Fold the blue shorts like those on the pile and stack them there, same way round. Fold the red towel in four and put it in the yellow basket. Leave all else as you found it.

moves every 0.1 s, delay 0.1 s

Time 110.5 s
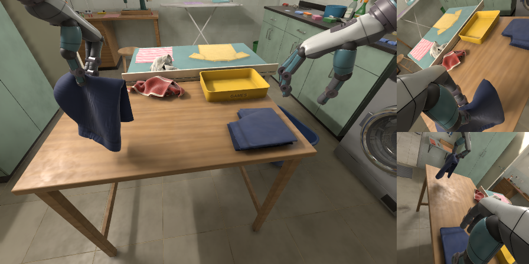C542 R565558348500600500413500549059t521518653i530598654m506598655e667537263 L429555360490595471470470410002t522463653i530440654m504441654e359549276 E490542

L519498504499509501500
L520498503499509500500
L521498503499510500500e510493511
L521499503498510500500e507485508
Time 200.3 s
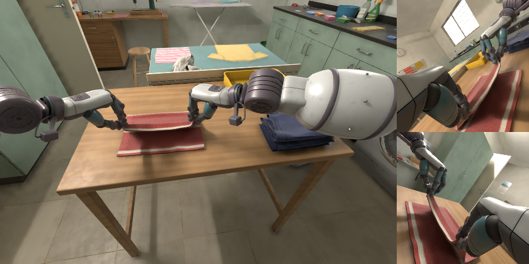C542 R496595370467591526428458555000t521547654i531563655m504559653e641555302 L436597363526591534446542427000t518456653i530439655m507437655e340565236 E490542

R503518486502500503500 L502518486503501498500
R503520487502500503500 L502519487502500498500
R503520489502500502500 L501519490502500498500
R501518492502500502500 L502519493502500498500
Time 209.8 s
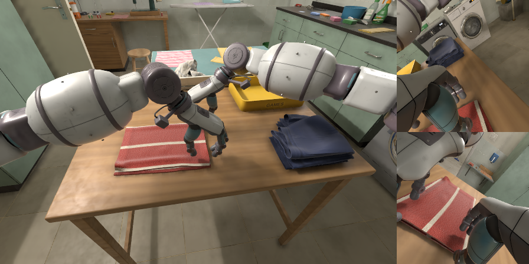C542 R499608385492600499401492487046t521525653i530591655m506591655e615554322 L504609344495600499401495486046t521475653i530409655m506409654e381567294 E490542

R500507498 L501507499
hold
hold
L500500500
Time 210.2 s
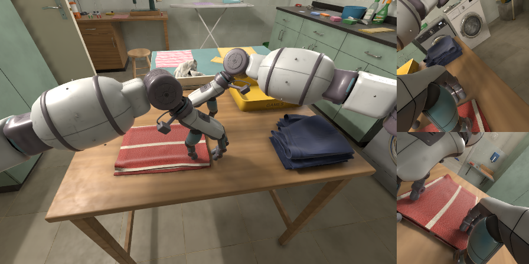C542 R499611384492600499401492487046t521525653i530591655m506591655e616555322 L505612344495600499401495486046t521475653i530409655m506409654e382569293 E490542

R500500500
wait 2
R500501500 L500501500
R500502500 L499502500
R500504500 L499504500
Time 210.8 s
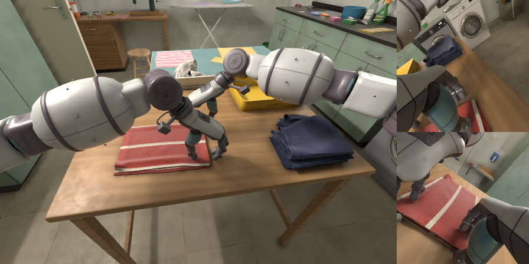C542 R499612384492600499401492487046t521525653i530591655m506591655e616555322 L505613344495600499401495486046t521475653i530409655m506409654e381570293 E490542

R500504500 L500504500
R500504500 L500504500
R500504500t501500500 L500504500
R499505500 L500504500
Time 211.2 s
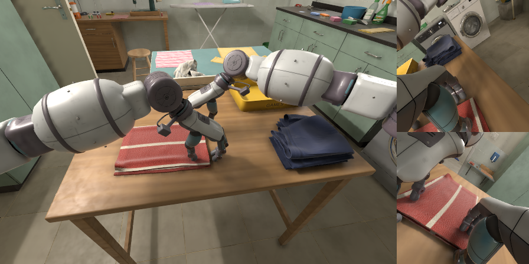C542 R499613384492600499401492487046t521525653i530591654m506591654e616556322 L505614344495600500401495486045t521475653i530409655m506409654e381570293 E490542

L500504500t501501500
R500504500i500501500
Rm500501500
R500505500
Rt501501501
Lt502501500
hold
R500505500 Li499499500
Rt501504500i500497500m500497500 Lt501497500i500503500m500504500
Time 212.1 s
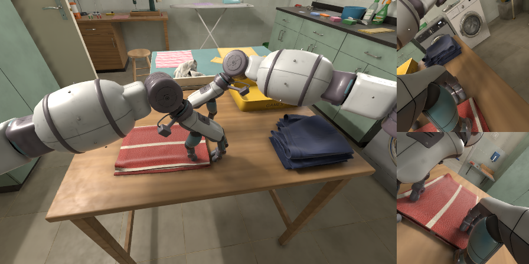C542 R499613384492600499401492486046t521525654i530591654m506591654e615556322 L505614344495600500401495486046t521475653i530409654m506409654e382570293 E490542

Rt501506499i500496500m500496500 Lt501496500i500504500m500505500
Ri500496500m500495500 Lm500505500
Rt500506499i500496500m500495500 Lt501496500i500505500m500505500
R500504500t500504500i500496500m500495500 Li500505500m500505500
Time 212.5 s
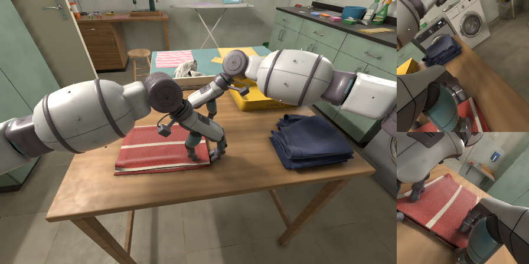C542 R499613384492600499401492486039t521528653i530588654m506588654e615556322 L505614344495600500401495486041t521474653i530412654m506414654e382570293 E490542

Ri500496500m500495500 L500504500t501496500m500505500
Rt500503500i500495500m500495500 Lt501496500i500505500m500505500
R501505501t500504500i500495500m500495500 Lt501495500i500505500m500505500
Rt500504500i500495500m500495500 Lt501499500i500505500m500505500
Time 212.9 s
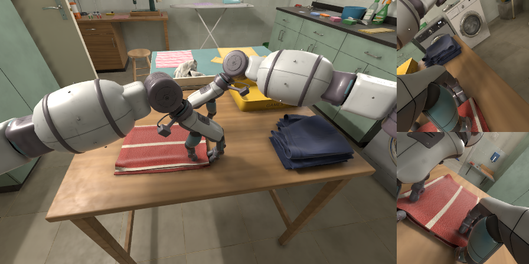C542 R499613384492600499401492486031t521531653i530583655m506582654e616556322 L504614344494600500401494486033t521473653i530419655m506420655e382570293 E490542

Rt500505500i500495500m500495500 Li500505500m500505500
Rt500505500i500494500m500495500 Lt501500500i500505500m500506500
Rt500505500i500494500m500495500 Li500505500m500506500
Rt500505500i500494500m500495500 Li500505500m500506500
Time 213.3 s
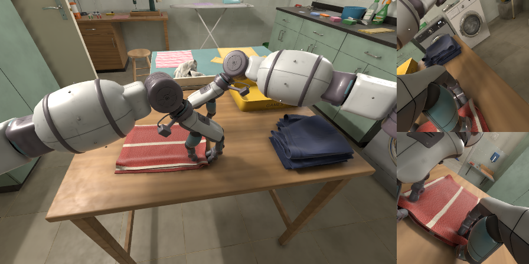C542 R499613384492600499401491486023t521535653i530579655m506578655e615556322 L504614344494600500401494486029t521474653i530424655m506426655e382570294 E490542

Rt500505500i500493500m500494500 Li500505500m500506499
Rt500505500i500493500m500494500 Li500505500m500506499
R501506501t500505500i500492499m500497500 L500505500i500506500m500506500
Rt500506500i500491499m500500499 Li500506500m500505500
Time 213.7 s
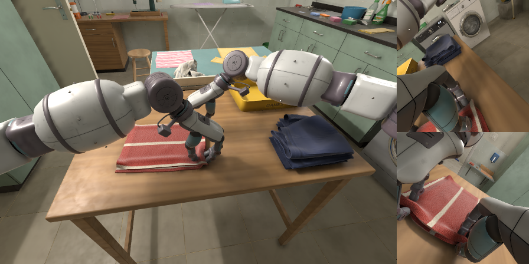C542 R499612384491600499401491486013t522540654i530574656m506574655e616556322 L505614344494600500401494486022t521474653i530430655m506433654e382570294 E490542

R502506501500500499500t500506499i500496498 L500504501i500506500m500505500
Rt499507500i500497499 Li500506499m500505499
R502505501t499503499i500494498m500499500 Lt501490499i500505498m500502499
Rt501514495i499485495m500495498 Lt502476496i499512495m501506497
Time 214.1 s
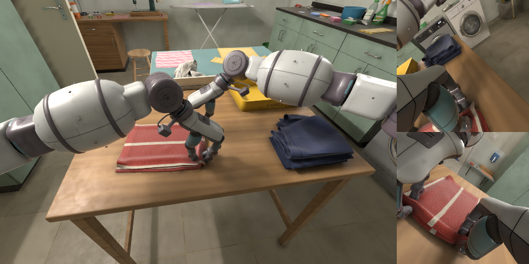C542 R499613384491600499401491486010t522544654i530573656m506575654e616556322 L505614344494600500401494486016t521474653i530437655m506438654e382570294 E490542

R501506501t503527489i499476491m501490496 Lt504463490i499519491m501509495
Rt504537484i499471488m501488495 Lt505462487i498522489m501512494
Lt505465487i499523489
Rt504535484
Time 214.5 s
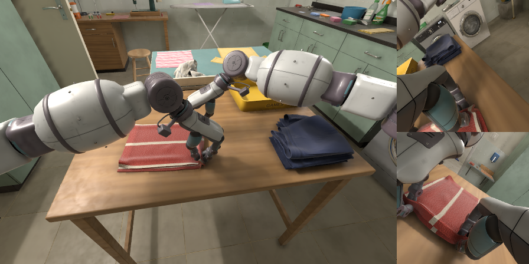C542 R499613384491600499401491486004t522545653i529569655m506569653e616556322 L504614344494600500401494486003t520464652i530439654m506441653e382570294 E490542

Rt504536484i500472488m500492497 Lt505465488i498524489
R501505501m500491497 L500505500t505464487
hold
Rt504537483i499472487m501491496 L500505500t505463486
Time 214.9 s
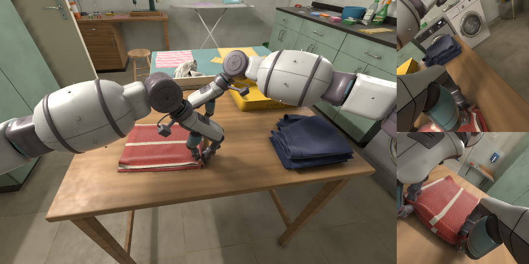C542 R499612384491600499401491486004t522544654i530568656m506568653e615556322 L505614344495600500401495486003t520464653i530441654m506441654e382570293 E490542

Rt504538483
Ri499472487
R501504500m500491496 L500504500
R501502500 L499501500499501499500
R500498501500500498500 L498497500499501498500
R499493501 L497491500500501497500
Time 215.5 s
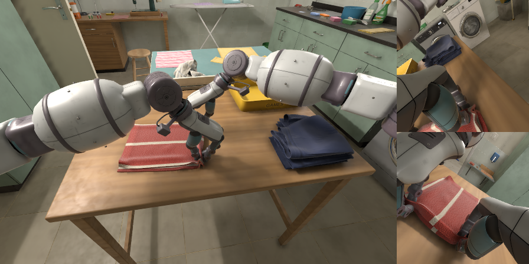C542 R499612384492600499401492486003t522544654i529568656m506568653e615556322 L504614344495600499401495487003t520464653i530441654m506441654e381570293 E490542

R497488501501501497500 L495485499501501496500
R496484500501501496500 L494482498500501495500
R493481499500501496500 L492481498500501496500t505463486
R491482499500501496500e492485506 L490482499500500496500
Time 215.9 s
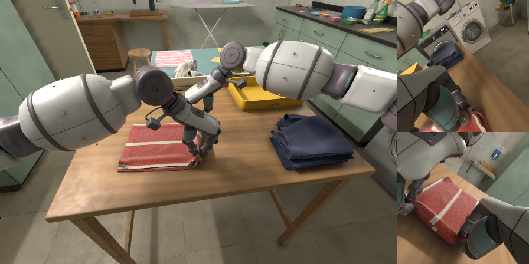C542 R498607384496600499401496488003t522544654i529568656m506567653e614553323 L502607344501600500401501488003t520464653i530440654m506441654e379570291 E490542

R490483500501500496500i499471487e491485506 L489482499500500496500
R489484499501500496500e490486506 L488483499500501496500m501511494
R488484499500501496500t504539483e488486507 L487484499500501496500
R487486499500501496500 L486487498500501496500
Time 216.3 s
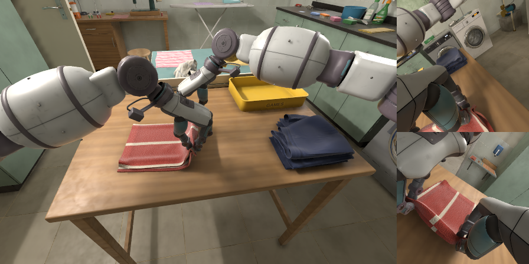C542 R493599383502600500401502488003t523544654i531567656m506567653e610547326 L498599343507600500401507489003t520463653i530440654m506440654e374569287 E490542

R485487499501501495500 L484488498501501495500
R483488499501501494500m500491496 L483488499501501494500e484499484
R481489499501500494500 L481489498500501494500
R481490499501500494500 L480490498500501494500
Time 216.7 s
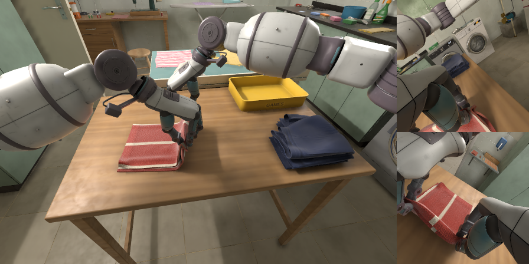C542 R487594383510600501401510490003t523543654i531566656m506567653e603541329 L491594343515599501402515491003t520463652i530440654m506440654e368569281 E490542

R480493499501501494500 L480493498500500493500
R480496499500501494500t504540482e476487508 L480496498500500493500
R479498499500500494500 L479499498500501493500
R479500499501500494500 L478501498500501493500
